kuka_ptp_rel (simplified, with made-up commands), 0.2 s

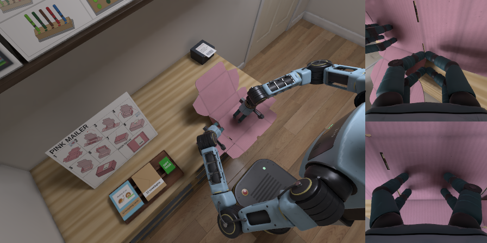R joints 51 28 -76 101 47 -88 -18, 437 -65 820, 15 -1 -99, 6 100 0, 66, tips 19 -41 131, 19 41 131, -19 40 131, -19 -40 131. L joints 19 40 -32 104 66 -66 -67, 478 120 850, 23 -58 -78, 20 82 -54, 0, tips 19 4 131, 19 -9 130, -19 -6 131, -19 7 131. Torso joints 719. Base. Camera 255 477 1774, 37 -27 -89, -71 -70 -8

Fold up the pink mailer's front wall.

R: GRIP(50.9)
R: SET_thumb({thumb_x -0.4, thumb_y 0.9, thumb_z -0.2})
L: PTP_REL {A1 -6.46, A2 3.47, A3 -2.23, A4 12.49, A5 -15.51, A6 0.09, A7 12.02}
L: GRIP(0.5)
